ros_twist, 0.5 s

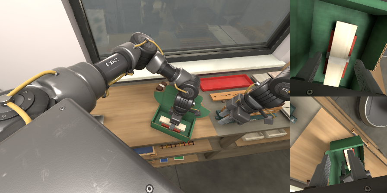R 552 -41 214, -5 25 -97, -98 -20 0, 34. L 488 136 66, 0 4 -100, -98 -21 0, 64. Base. Head 38 52. Camera 111 47 743, 49 38 -78, 61 -79 0

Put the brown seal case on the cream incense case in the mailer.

right_twist: {linear: {x: 0.000, y: 0.000, z: 0.000}, angular: {x: 0.00, y: 0.00, z: 0.00}}
right_gripper: {position: 0.034}
left_twist: {linear: {x: -0.052, y: 0.172, z: 0.105}, angular: {x: -0.01, y: -0.09, z: 0.42}}
left_gripper: {position: 0.064}
cmd_vel: {linear: {x: 0.000, y: 0.000}, angular: {z: 0.000}}
head: {pan: 0.00, tilt: 0.00}
